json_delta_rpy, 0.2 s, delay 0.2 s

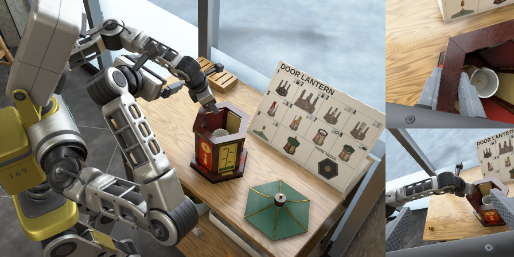R 322 -167 547, 73 49 -48, 43 -87 -24, 110. L 566 -43 203, 41 -10 -91, -25 -97 -1, 24. Base. Camera 40 -832 1133, 33 59 -74, 87 -50 -1

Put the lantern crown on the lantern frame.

{"left": {"position": {"x": 0.1, "y": 0.0, "z": -5.0}, "grip": 0.00}}
